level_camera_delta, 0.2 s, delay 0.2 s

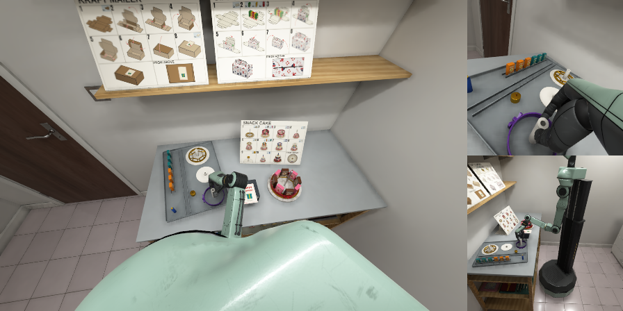R -114 814 391, -22 96 -14, -53 0 85, 6, tips 20 37 148, 21 74 150, 8 51 86, -14 49 76. Base. Head -43 52. Camera 1702, 0 79 62, 100 0 0

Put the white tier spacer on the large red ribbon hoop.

R548449507500507500494t501513497i502489497m500500493r500501495 B500500500
